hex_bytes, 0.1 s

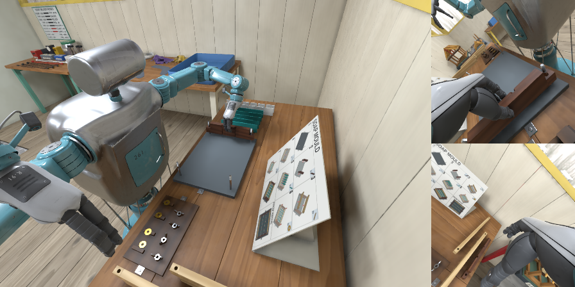R -229 293 162, 0 100 0, 93 0 -38, 96, tips 15 -12 123, 21 106 124, 4 106 125. L 31 579 844, -1 100 5, 42 -4 90, 14, tips 15 -33 127, 22 -62 127, 1 -61 126. Base. Camera 660, -4 63 78, 100 7 0

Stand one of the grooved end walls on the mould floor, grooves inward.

8008008008008008000008008008008008008008008008008057FD837800800800FED800800800800800800800800800800800800
